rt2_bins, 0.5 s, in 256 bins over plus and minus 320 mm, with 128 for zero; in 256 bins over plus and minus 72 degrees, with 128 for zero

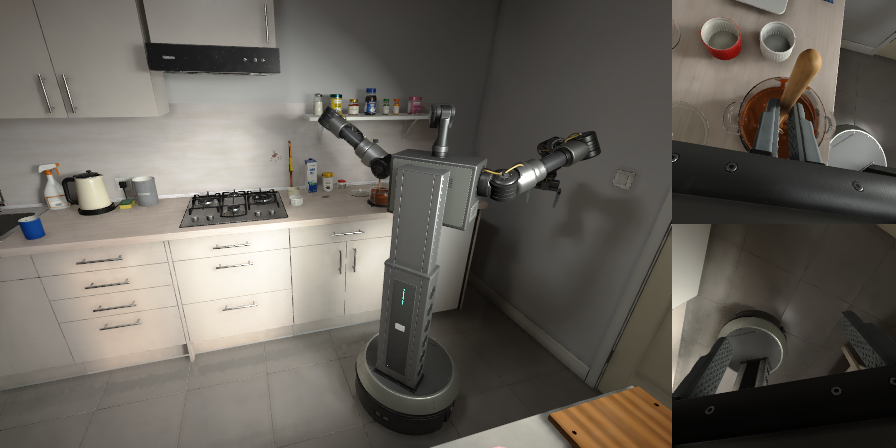R 563 -385 1079, 0 0 -100, 0 -100 0, 110. L 458 489 1155, 53 -42 -74, -62 -78 0, 11. Base. Camera -1308 -429 1618, 75 53 -40, 58 -81 1

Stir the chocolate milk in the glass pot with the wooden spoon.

0 128 128 128 128 128 128 0 149 110 128 128 128 128 255 128 128 128
